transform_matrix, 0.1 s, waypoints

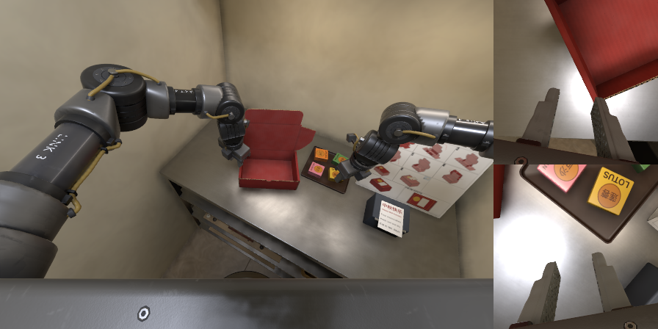R 490 -349 1002, 16 -2 -99, 36 -93 8, 34. L 566 41 1000, 13 -2 -99, -67 -74 -7, 34. Base. Head 0 54. Camera 126 1 1593, 58 0 -81, 0 -100 0
right matrix: 0.921 0.356 0.160 0.490 0.363 -0.931 -0.020 -0.349 0.142 0.077 -0.987 1.002; gripper: 0.034
left matrix: 0.731 -0.669 0.132 0.566 -0.673 -0.740 -0.023 0.041 0.113 -0.072 -0.991 1.000; gripper: 0.034
base: 0.000 0.000 0.000
head: -0.001 0.950

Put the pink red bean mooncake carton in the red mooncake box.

right matrix: 0.921 0.355 0.162 0.489 0.363 -0.932 -0.021 -0.350 0.143 0.078 -0.987 1.003
left matrix: 0.738 -0.660 0.141 0.563 -0.664 -0.747 -0.021 0.040 0.119 -0.079 -0.990 1.001
base: 0.007 0.000 0.047
head: 0.002 0.949
